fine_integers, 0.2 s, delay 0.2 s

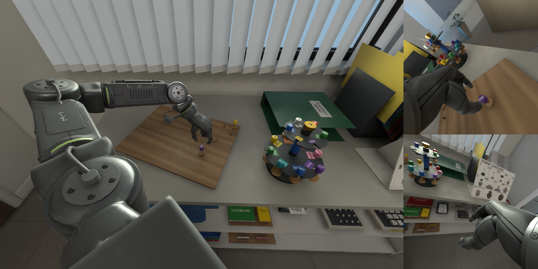R 423 -299 203, -7 26 -96, 97 25 0, 26, tips 13 13 104, 13 66 106, 5 37 62, -8 34 56, -18 33 50. L 389 388 93, 0 0 -100, -52 85 0, 22, tips 12 -15 104, 13 -64 105, 5 -36 62, -8 -34 55, -18 -33 50. Base. Head 49 45. Camera 105 62 554, 46 54 -70, 76 -65 0
42324,-29926,20321,-17827,-23125,-2405,2589,1266,1269,10441,1297,6580,10562,526,3657,6235,-820,3365,5557,-1776,3284,4990,38894,38769,9331,-8485,30242,-70,2211,1234,-1530,10446,1297,-6352,10522,549,-3649,6230,-822,-3401,5514,-1786,-3286,4991,0,0,0,8572,7803

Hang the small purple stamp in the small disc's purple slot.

42305,-29942,20322,-17830,-23129,-2401,2543,1272,1275,10443,1300,6584,10561,528,3664,6195,-824,3360,5547,-1754,3285,4974,38762,38861,8585,-8352,30312,9,2243,1243,-1524,10447,1298,-6341,10523,551,-3659,6155,-826,-3417,5517,-1765,-3284,4995,-11,0,5,8553,7801
